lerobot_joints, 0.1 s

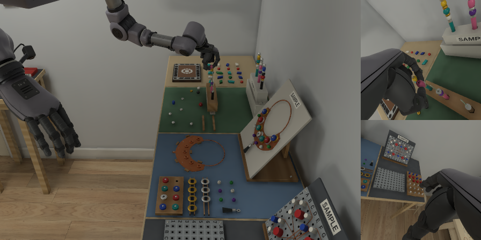R joints -17 71 133 38 -62 46, 430 -399 373, 0 0 -100, 100 0 0, 96, tips 15 -12 123, 26 105 124, 5 106 125, -16 106 122, -40 102 103. L joints -4 19 94 -20 -85 85, 388 491 161, 1 3 -100, -15 -99 -3, 3, tips 16 -33 108, 22 -57 110, 5 -44 66, -12 -41 59, -27 -39 54. Torso joints 783. Base. Camera 942 -742 777, -42 72 -55, 87 49 -1
{"right_j1.pos": -17.4, "right_j2.pos": 70.6, "right_j3.pos": 132.7, "right_j4.pos": 38.4, "right_j5.pos": -62.2, "right_j6.pos": 46.3, "right_grip.pos": 100, "right_thumb_x.pos": 15.0, "right_thumb_y.pos": -12.0, "right_thumb_z.pos": 123.1, "right_index_x.pos": 25.9, "right_index_y.pos": 105.4, "right_index_z.pos": 124.4, "right_middle_x.pos": 5.0, "right_middle_y.pos": 106.3, "right_middle_z.pos": 125.3, "right_ring_x.pos": -16.1, "right_ring_y.pos": 106.2, "right_ring_z.pos": 121.7, "right_little_x.pos": -39.7, "right_little_y.pos": 102.0, "right_little_z.pos": 103.2, "left_j1.pos": -4.3, "left_j2.pos": 18.5, "left_j3.pos": 93.9, "left_j4.pos": -20.2, "left_j5.pos": -84.8, "left_j6.pos": 84.6, "left_grip.pos": 3, "left_thumb_x.pos": 15.6, "left_thumb_y.pos": -32.5, "left_thumb_z.pos": 108.3, "left_index_x.pos": 21.8, "left_index_y.pos": -57.0, "left_index_z.pos": 109.6, "left_middle_x.pos": 5.0, "left_middle_y.pos": -43.8, "left_middle_z.pos": 66.0, "left_ring_x.pos": -11.5, "left_ring_y.pos": -41.2, "left_ring_z.pos": 59.4, "left_little_x.pos": -27.3, "left_little_y.pos": -38.5, "left_little_z.pos": 53.7, "t1.pos": 783.2, "forward.pos": 0.0, "left.pos": 0.0, "turn_left.pos": 0.0}

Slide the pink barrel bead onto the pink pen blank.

{"right_j1.pos": -17.4, "right_j2.pos": 70.8, "right_j3.pos": 132.7, "right_j4.pos": 38.5, "right_j5.pos": -62.1, "right_j6.pos": 46.4, "right_grip.pos": 100, "right_thumb_x.pos": 15.0, "right_thumb_y.pos": -12.0, "right_thumb_z.pos": 123.1, "right_index_x.pos": 25.9, "right_index_y.pos": 105.4, "right_index_z.pos": 124.4, "right_middle_x.pos": 5.0, "right_middle_y.pos": 106.3, "right_middle_z.pos": 125.3, "right_ring_x.pos": -16.1, "right_ring_y.pos": 106.2, "right_ring_z.pos": 121.8, "right_little_x.pos": -39.7, "right_little_y.pos": 102.0, "right_little_z.pos": 103.2, "left_j1.pos": -3.1, "left_j2.pos": 18.2, "left_j3.pos": 93.2, "left_j4.pos": -20.3, "left_j5.pos": -84.3, "left_j6.pos": 83.8, "left_grip.pos": 1, "left_thumb_x.pos": 16.3, "left_thumb_y.pos": -35.9, "left_thumb_z.pos": 107.1, "left_index_x.pos": 21.8, "left_index_y.pos": -53.8, "left_index_z.pos": 108.1, "left_middle_x.pos": 5.0, "left_middle_y.pos": -43.7, "left_middle_z.pos": 66.5, "left_ring_x.pos": -11.4, "left_ring_y.pos": -40.7, "left_ring_z.pos": 60.1, "left_little_x.pos": -27.1, "left_little_y.pos": -38.1, "left_little_z.pos": 54.1, "t1.pos": 783.2, "forward.pos": 0.0, "left.pos": 0.0, "turn_left.pos": 0.0}
